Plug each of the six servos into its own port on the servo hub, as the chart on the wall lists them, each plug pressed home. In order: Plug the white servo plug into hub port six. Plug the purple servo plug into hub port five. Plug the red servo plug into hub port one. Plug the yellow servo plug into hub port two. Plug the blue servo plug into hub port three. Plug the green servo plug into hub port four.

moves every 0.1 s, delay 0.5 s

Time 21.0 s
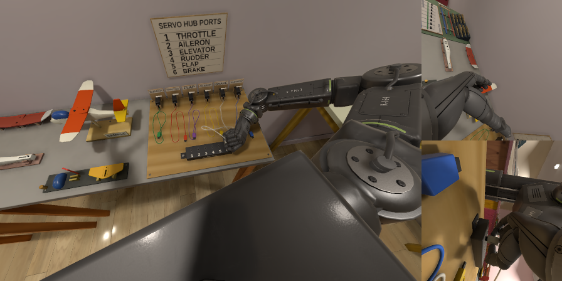C561 R511616307418554483512486402009t509524589i515554591m505537553r491536547l482535543e600557310 L408534299533525591588457481081t513510603i518411604m503411605r489410602l476412586e381526189 E474560

hold
Rr500500502
Rt501503500i500498500r500499502
Rt501505500i501496500
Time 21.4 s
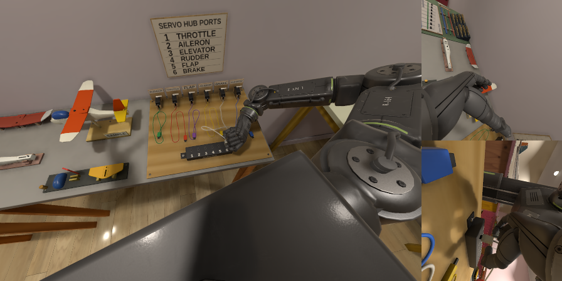C561 R512613307416551480516489402016t513520590i514559591m505537560r491535552l482533548e600556310 L408534299533525591588457481081t513510603i518411604m503411605r489410602l476412586e381526189 E474560

Ri501496500
Ri500496500
Rt500502500i500496500
Ri500496500
Rt500502500i500495500
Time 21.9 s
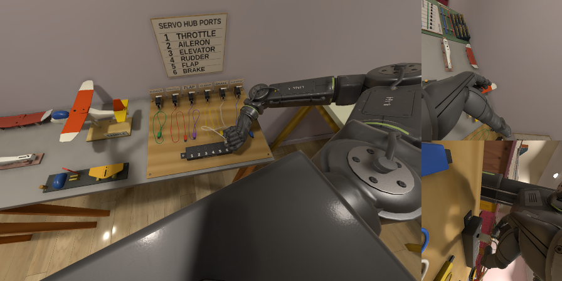C561 R512612307416550480517490402015t514520590i514559591m505537562r491534555l482533550e601556310 L408534299533525591588457481081t513510603i518411604m503411605r489410602l476412586e381526189 E474560

Rt500503500i500496500
Rt500503500i500495500
Rt500503500i500495500
Rt500499500i500499500
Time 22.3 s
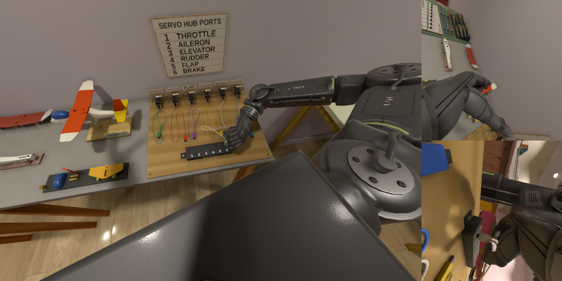C561 R512612307416550480517490402008t514525590i515554591m505537562r491534555l482533550e601556310 L408534299533525591588457481081t513510603i518411604m503411605r489410602l476412586e381526189 E474560

Rt501507496i502492495m500500499r500500499l501500499
Rt502515490i503486489m500500497r500500497l501500498
Rt503521487i504481485
Rt503520487i504481485m500500497l501500498
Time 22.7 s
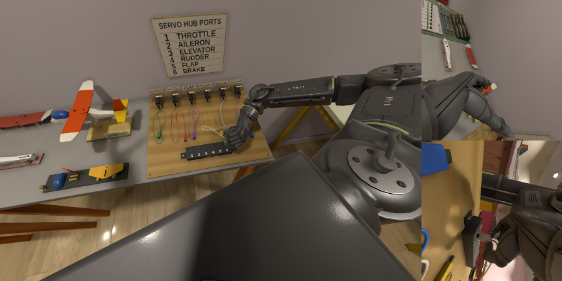C561 R512612307416550480517490402003t514527591i515549592m505537562r491534555l482533550e601556310 L408534299533525591588457481081t513510603i518411604m503411605r489410602l476412586e381526189 E474560

R501502500t503522486i504479484m500500497r500500498l501500498
R501503500t503520488i504481486r500500498
R501505499t503517490i504483488m500500497r500500498l500500498
R501506499t503518488i504481486r500500498l500500498
